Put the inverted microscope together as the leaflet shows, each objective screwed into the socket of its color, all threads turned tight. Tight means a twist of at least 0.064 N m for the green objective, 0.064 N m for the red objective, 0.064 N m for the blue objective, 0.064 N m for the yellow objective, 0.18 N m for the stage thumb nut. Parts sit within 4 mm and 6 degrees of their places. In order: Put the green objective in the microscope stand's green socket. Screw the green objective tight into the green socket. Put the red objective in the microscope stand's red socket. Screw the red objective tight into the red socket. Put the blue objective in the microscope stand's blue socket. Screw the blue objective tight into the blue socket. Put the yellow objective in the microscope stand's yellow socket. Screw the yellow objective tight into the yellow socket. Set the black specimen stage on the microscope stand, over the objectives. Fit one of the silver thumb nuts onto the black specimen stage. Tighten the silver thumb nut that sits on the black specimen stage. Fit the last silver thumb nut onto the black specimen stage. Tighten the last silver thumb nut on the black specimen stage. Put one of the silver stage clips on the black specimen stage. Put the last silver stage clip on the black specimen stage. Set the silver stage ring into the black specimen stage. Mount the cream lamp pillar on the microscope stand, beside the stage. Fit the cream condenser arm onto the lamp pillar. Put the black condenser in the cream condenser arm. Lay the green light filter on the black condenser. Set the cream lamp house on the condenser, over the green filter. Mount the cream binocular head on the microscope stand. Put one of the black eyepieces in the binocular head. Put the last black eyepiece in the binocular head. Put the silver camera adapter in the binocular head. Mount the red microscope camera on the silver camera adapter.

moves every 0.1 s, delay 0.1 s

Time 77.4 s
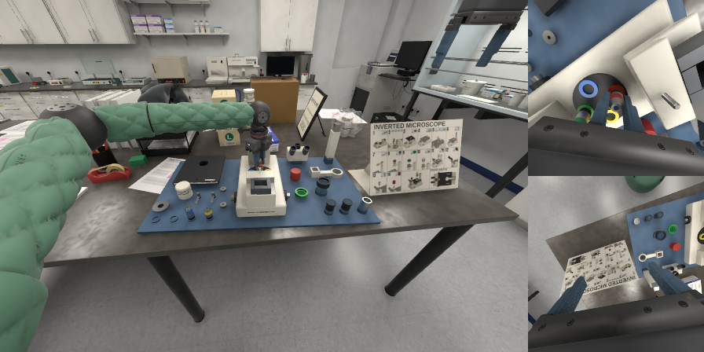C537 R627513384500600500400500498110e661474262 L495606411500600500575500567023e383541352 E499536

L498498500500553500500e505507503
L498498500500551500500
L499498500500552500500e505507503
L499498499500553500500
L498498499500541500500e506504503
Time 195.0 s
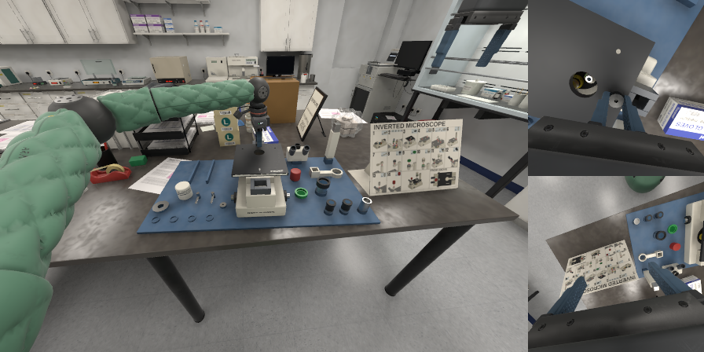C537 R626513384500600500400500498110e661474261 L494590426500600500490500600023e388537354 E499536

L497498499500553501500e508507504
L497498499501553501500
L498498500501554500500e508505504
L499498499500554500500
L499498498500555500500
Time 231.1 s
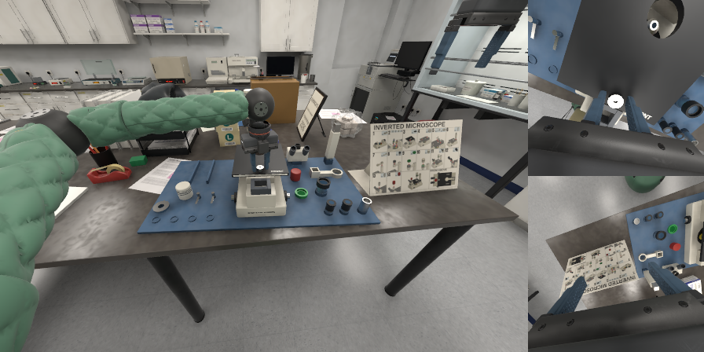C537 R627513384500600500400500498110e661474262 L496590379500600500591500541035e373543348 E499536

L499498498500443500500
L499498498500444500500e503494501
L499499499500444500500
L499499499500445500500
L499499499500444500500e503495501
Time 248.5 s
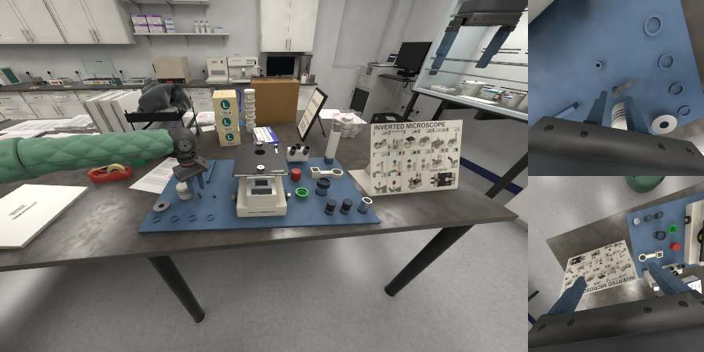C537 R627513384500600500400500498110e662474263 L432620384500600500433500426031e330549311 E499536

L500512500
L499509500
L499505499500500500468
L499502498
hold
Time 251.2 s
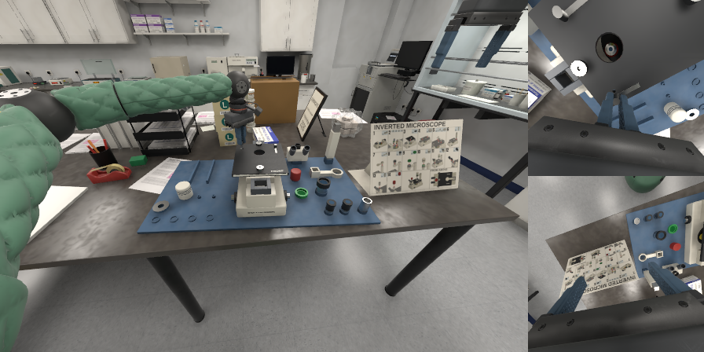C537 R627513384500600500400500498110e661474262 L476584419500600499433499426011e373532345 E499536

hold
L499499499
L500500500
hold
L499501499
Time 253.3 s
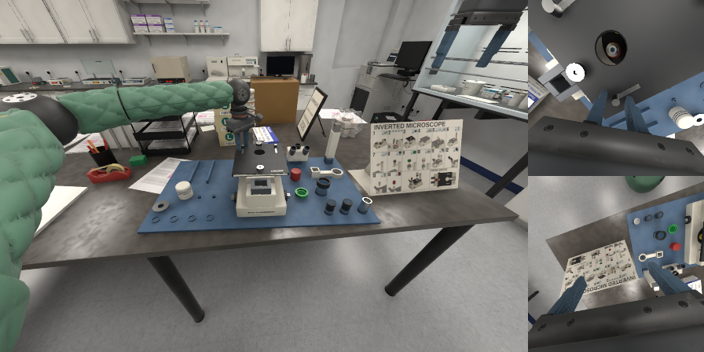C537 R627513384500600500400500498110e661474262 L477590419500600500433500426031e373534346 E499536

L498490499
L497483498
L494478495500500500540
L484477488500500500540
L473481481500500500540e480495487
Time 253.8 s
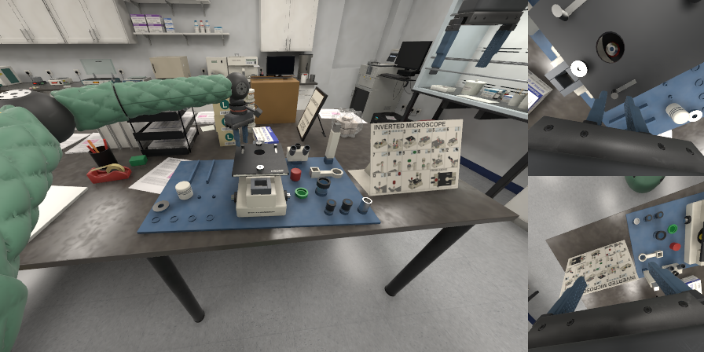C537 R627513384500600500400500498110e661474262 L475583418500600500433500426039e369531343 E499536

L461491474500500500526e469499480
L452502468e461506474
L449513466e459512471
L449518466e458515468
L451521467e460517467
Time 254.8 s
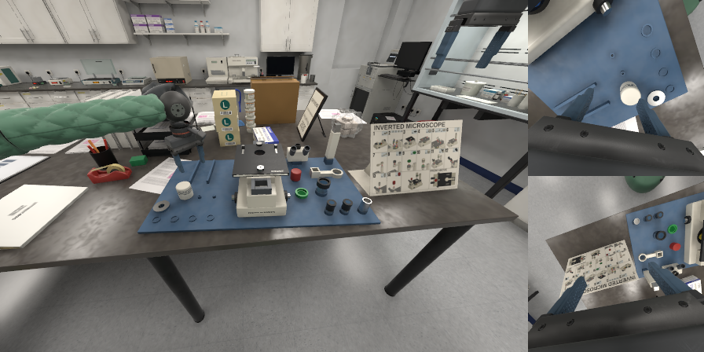C537 R627513384500600500400500498110e662474262 L429595388500600501433501426076e329540309 E499536

L453526468
L456531470
L464535476e482514466
L473536481e490511478
L484530488
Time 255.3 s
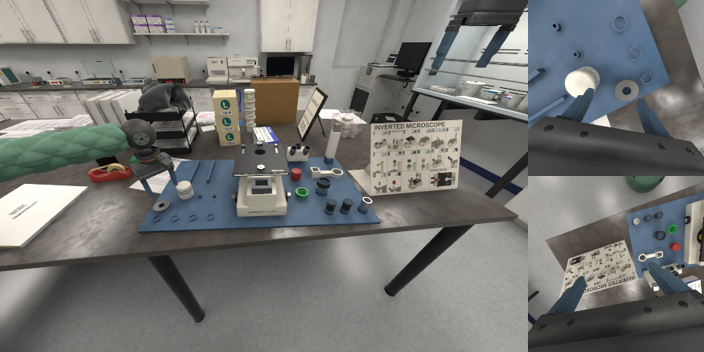C537 R627513385500600500400500498110e662474263 L406611373500600500433501426076e314549285 E499536

L491522493
L496512497
hold
hold
hold
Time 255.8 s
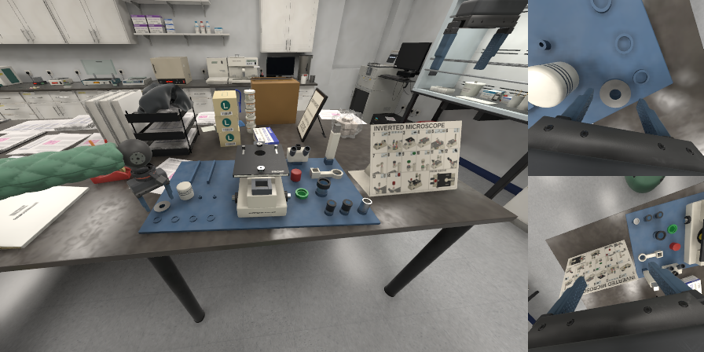C537 R627514385500600500400500498110e662474263 L400622369500600500433500426076e312553279 E499536

hold
hold
L501498499
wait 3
L500501499
L500504500
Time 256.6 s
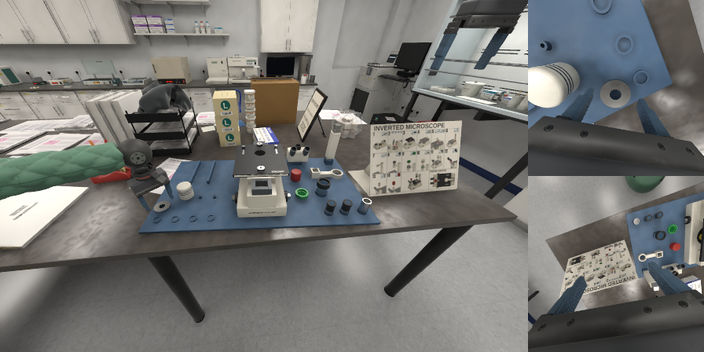C537 R627514385500600500400500498110e662474263 L401622369500600500433500426076e312553280 E499536

L500507500
L500509500
L500508499
L501507499500500500460
L501503499500500500460
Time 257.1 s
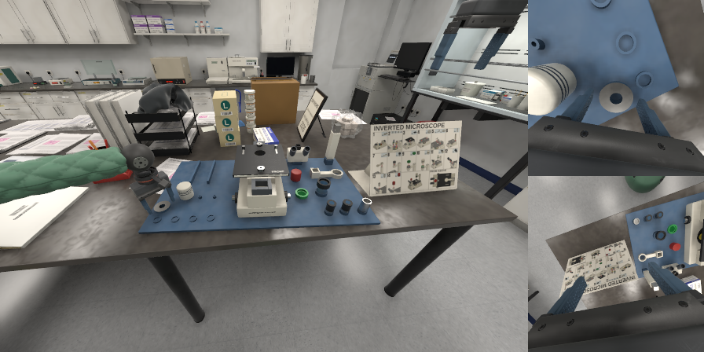C537 R627514385500600500400500498110e662474263 L401627369500600500433500426076e312554280 E499536

L500500499500500500460
L500498499500500500460
L500499499500500500490
L500499499500500500490
L500498499500500500490
L501494499
L502489500
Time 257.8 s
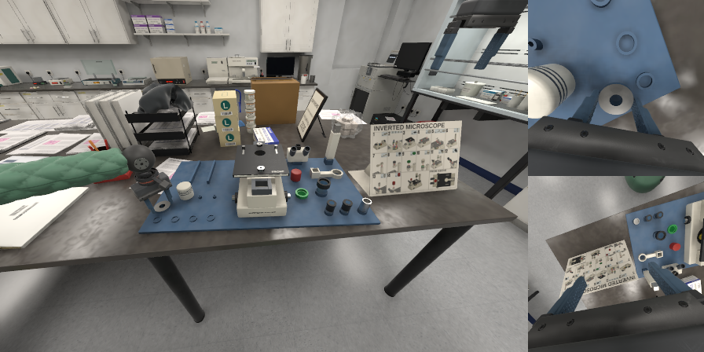C537 R627514385500600500400500498110e662474263 L401627370500600500433500426057e312555281 E499536

L506478501
L511467504e507489515
L521460509e510485523
L531457514e517485535
L541463517e523486544
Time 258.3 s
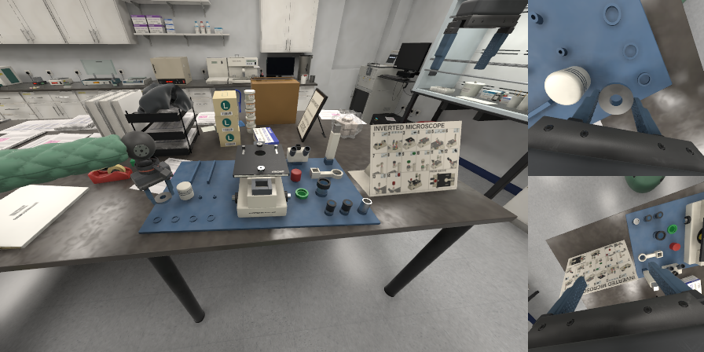C537 R627513385500600500400500498110e662474263 L408612373500600500433500426057e316548289 E499536

L548469521e529483550
L552473523e533486553
L553474523e536487552
L553475523e540485551
L553476523e543486549
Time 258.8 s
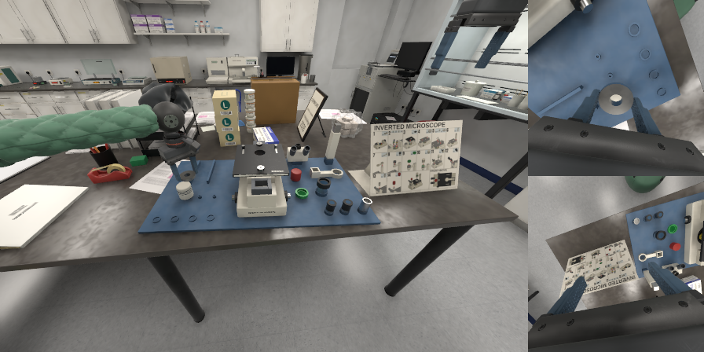C537 R627513385500600500400500498110e662474263 L431598383500600499433499426057e329542309 E499536

L554475523e545487547
L553477523e545488543
L553481524e548490542
L554485524e551493541
L555491524e553496539
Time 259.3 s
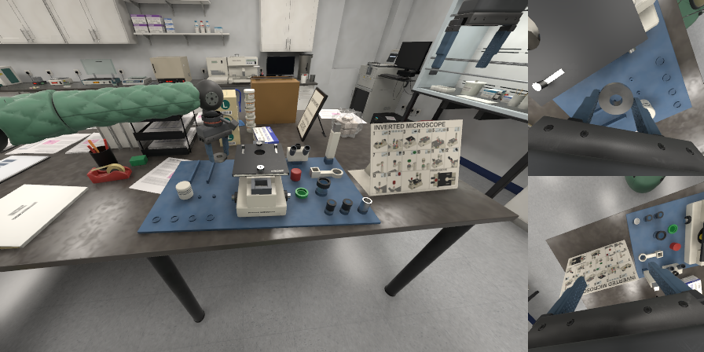C537 R627513384500600500400500498110e662474262 L460586396500600499433499426057e351533331 E499536

L555496524e554498536
L551500523e552502532
L547501521e550502528
L534502515
L522501509
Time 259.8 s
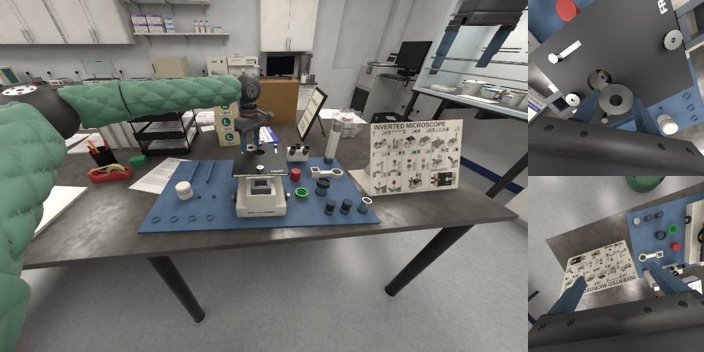C537 R627513384500600500400500498110e661474262 L491585409500600499433499426057e381531349 E499536

L509500504
hold
hold
hold
hold
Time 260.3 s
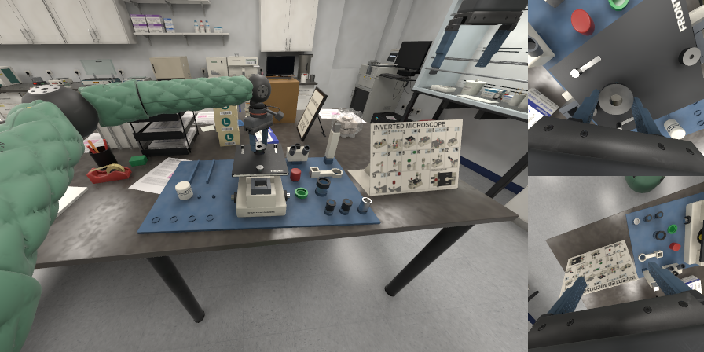C537 R626513384500600500400500498110e661474262 L495586411500600500433500426057e383531351 E499536

hold
hold
L498498498
hold
hold
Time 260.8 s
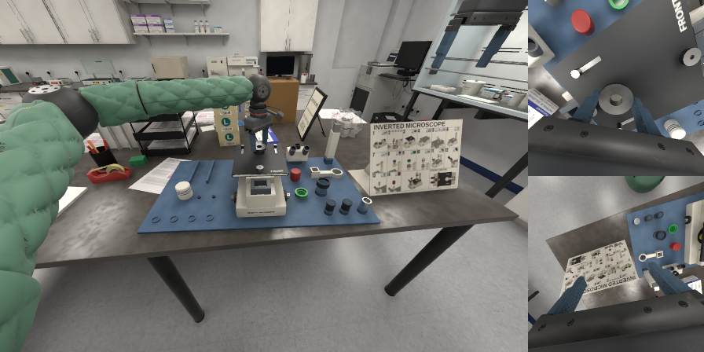C537 R627513384500600500400500498110e661474262 L495586411500600500433500426057e383531350 E499536

hold
hold
L499499499
L499500499
L499501499
L499502499
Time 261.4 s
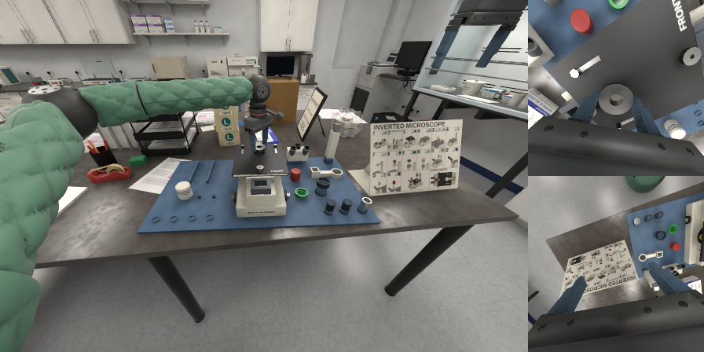C537 R627513384500600500400500498110e661474262 L495586411500600500433500426057e383531350 E499536

L499504498
L499506498
L499506499
L499505499
L499503499
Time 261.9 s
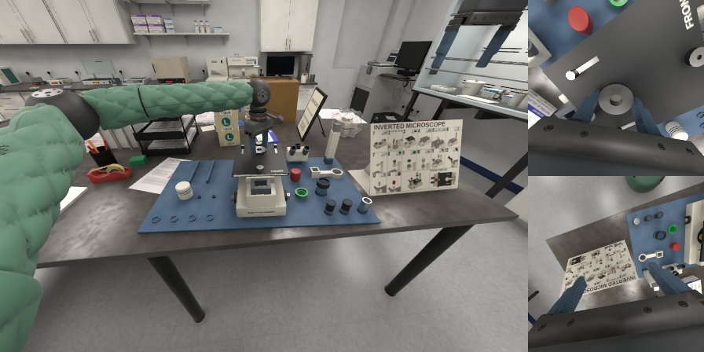C537 R627513384500600500400500498110e661474262 L495590411500600500433500426057e383533351 E499536

L499502499
hold
hold
L499500498501501500519
hold
L498500499500500500500
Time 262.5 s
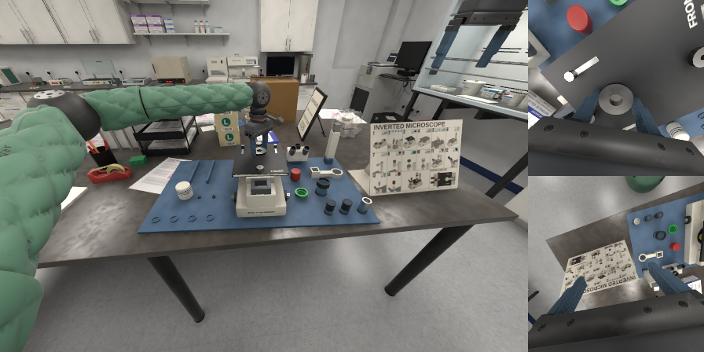C537 R627513384500600500400500498110e661474262 L495591411500600500432500426057e383534351 E499536

hold
L499500499
hold
L499497498
L499493498
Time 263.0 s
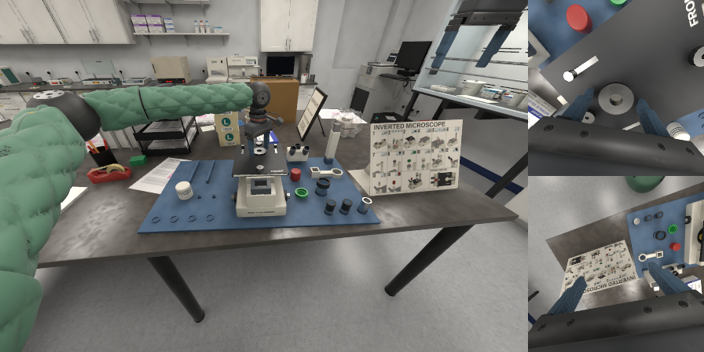C537 R627513384500600500400500498110e661474262 L495591411500600500433500426076e383534351 E499536

L495488497
L488483495
L475483491e484494491
L461487486e472496485
L449492482e461502479
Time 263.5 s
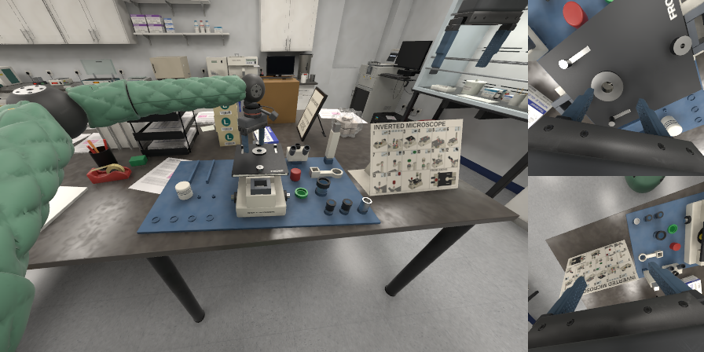C537 R627513384500600500400500498110e661474262 L487585409500600500433500426076e378531348 E499536

L443499480e457506475
L440508479e455511472
L441514479e457515471
L443520479e458517469
L444525479e459519467
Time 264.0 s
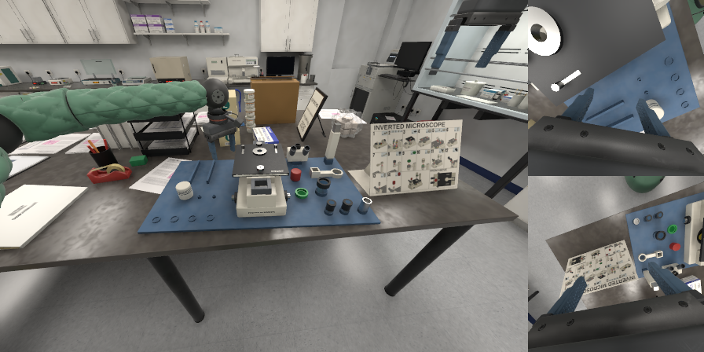C537 R627513384500600500400500498110e662474262 L455589398500600500433500426076e348535329 E499536

L444528480e463519467
L445529481e465520466
L448528481e468519466
L450526482e472517467
L460521485e480513474
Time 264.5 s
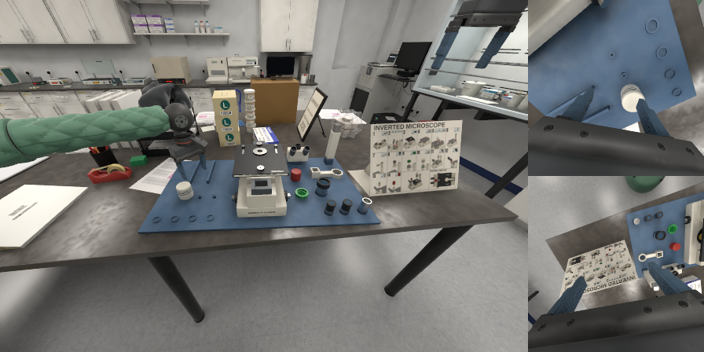C537 R627513384500600500400500498110e662474262 L429604389500600500433500426076e332543312 E499536

L471515489e487508482
L483508494
L493502498
L499500499
hold
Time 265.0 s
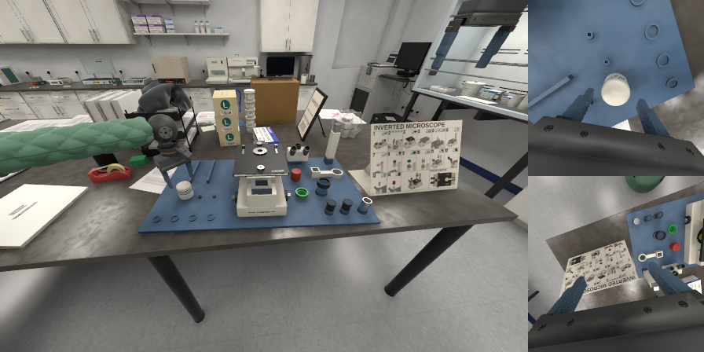C537 R627513384500600500400500498110e662474263 L418609386500600500433500426076e324546302 E499536

hold
hold
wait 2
R501499497
R502499496
R503498495500501500500
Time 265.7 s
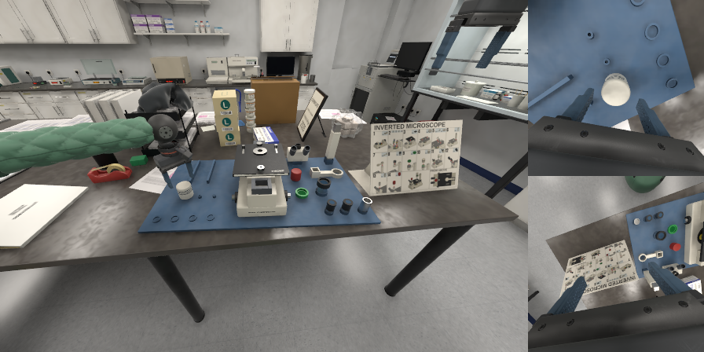C537 R628513384500600500400500498110e663475262 L418610386500600500433500426076e324546302 E499536

R504498494500502500500
R506498492
R507498491500502500500e500499499
R508498490e500499498
R508499489500502500500e501500497
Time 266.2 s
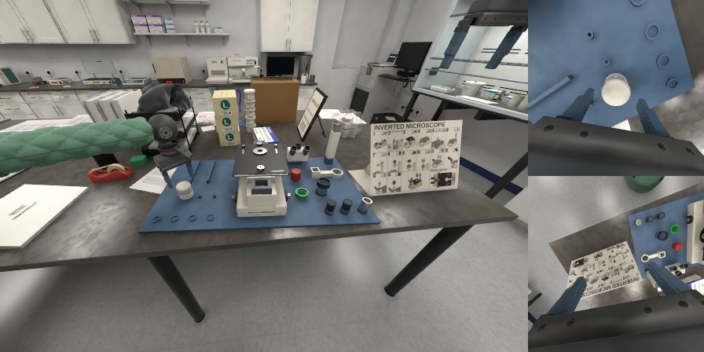C537 R631513381500600500400500501110e664476259 L418610386500600500433500426076e324546302 E499536

R509500487500503500500e502502496
R510499487500503500500e502502495
R511500486500503501500e503502494
R511501485500503501500e504503493
R511501483500503500500e505504492
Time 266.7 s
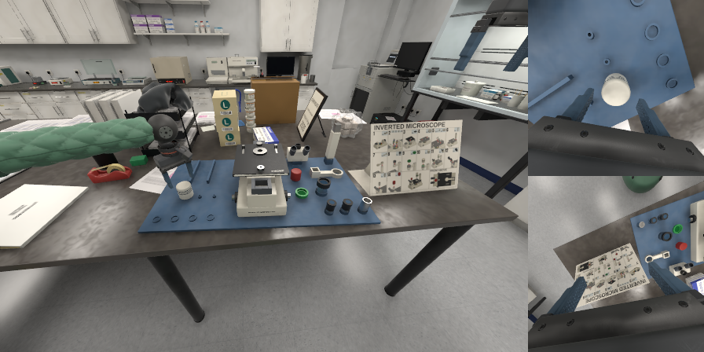C537 R636514375499600500400499506110e667477253 L418610386500600500433500426076e324546302 E499536

R512502483500503500500e505505492
R512502482500504501500e505506490
R512503481500504501500e506507490
R512504481500504501500e506507490
R512505481500504501500e506507490
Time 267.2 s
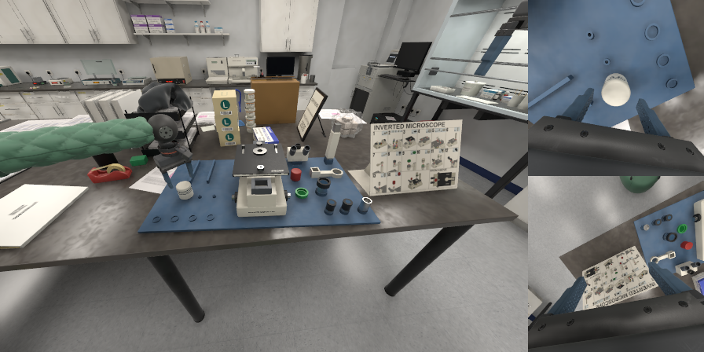C537 R643516366497600501401497513110e671482244 L418609386500600500433500426076e324546302 E499536

R512507480499504502500e506509489
R510507480499503502500e507510490
R509508480500503502500e507511490
R508509480500504501500
R507510480499504502500
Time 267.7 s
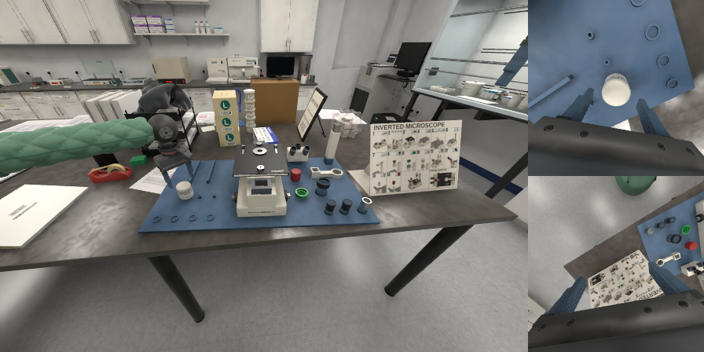C537 R649521356494600501402494520110e676489234 L418610386500600500433500426076e324546302 E499536

R506511481499503502500
R505513482499503502500e507514492 L499499499
R504514482499503502500
R502513482499502503500
R500514483499502503500
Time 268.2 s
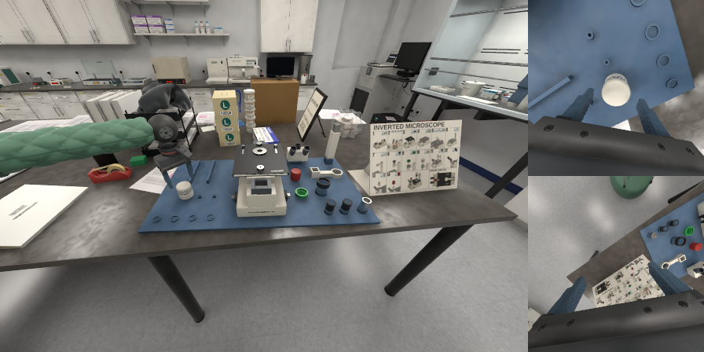C537 R653529346489599500404489526110e683502225 L418610386500600500433500426076e324546303 E499536

R499515484499502502500
R497516486499502502500e508521497
R495515487499501503500e509524500
R493516488e509525501
R491515488499500502500e508524502
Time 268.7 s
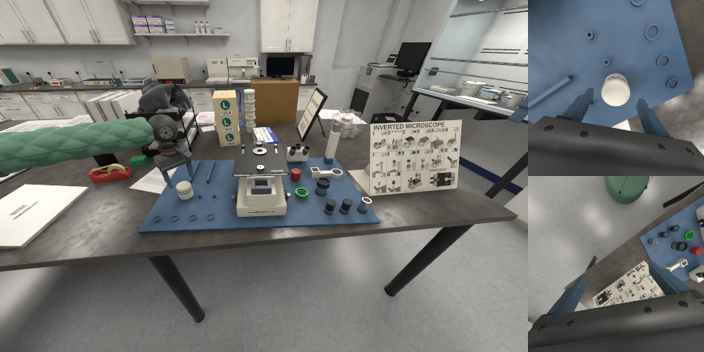C537 R651539340484599499405485528110e687515220 L418610387500600500433500426076e324546303 E499536

R489515489499500503500e508526505
R488515490e508527507
R486515492499500502500e508528509
R485514493499499502500e508530512
R483514494499498502500e507529515
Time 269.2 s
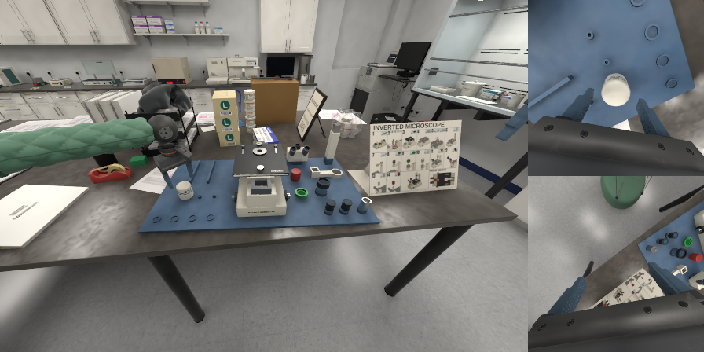C537 R645548336480598497406481528110e690527220 L418610387500600500433500426076e324547303 E499536

R482512495e507529515
R481512495500498501500e506529517
R480510496500497501500e505527520
R479509496499497501500e505527521
R479508496499497500500e504526523
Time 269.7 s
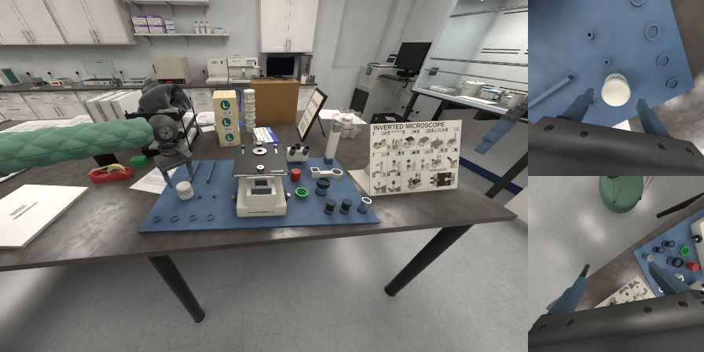C537 R636554334478597496405480525110e692536223 L418610387500600500433500426076e324546303 E499536

R478508497500497500500e503524523
R477506498500497500500e503522523
R477505497500497500500e502519523
R477505497500497499500e501517525
R477503497501497499500e501515524
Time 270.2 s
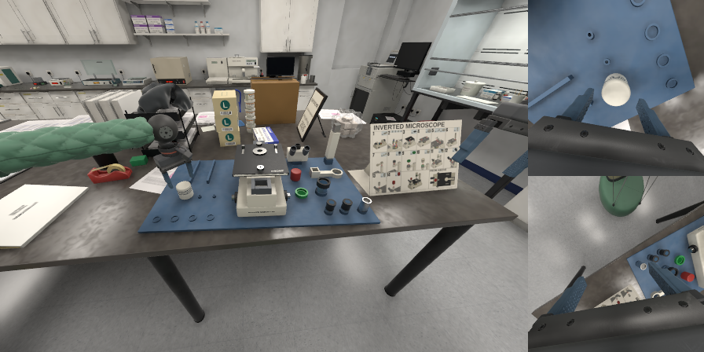C537 R624558333479598494404480520110e694546231 L418609386500600500433500426076e324546303 E499536

R477502497501496499500e500514525
R477502497501496499500
R478502497500496498500
R479501497501497498500
R479500496501497498500e497508524
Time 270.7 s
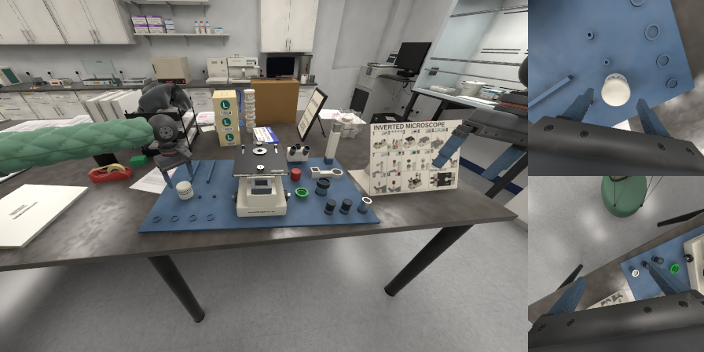C537 R613560333482598494402483513110e694551240 L418609386500600500433500426076e324546303 E499536

R479499495501496498500e498505524 Le503500504
R481499496501497497500
R482499496501497497500
R482499496501497498500
R483498496501497498500
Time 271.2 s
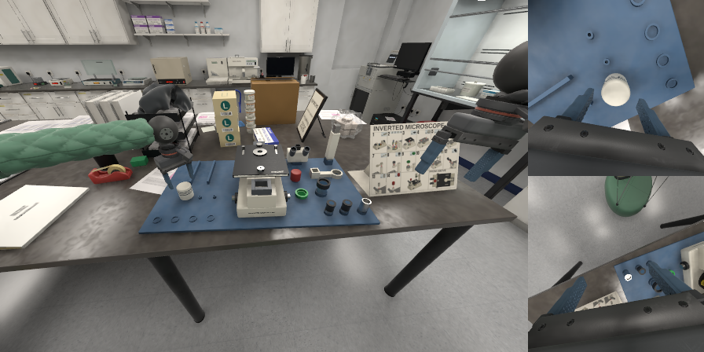C537 R603562331487599495401487507110e693555250 L418610386500600500433500426076e324547303 E499536

R485498496501497497500
R485498495501497497500
R486498495501498497500
R488498495501498497500
R489498496501498498500
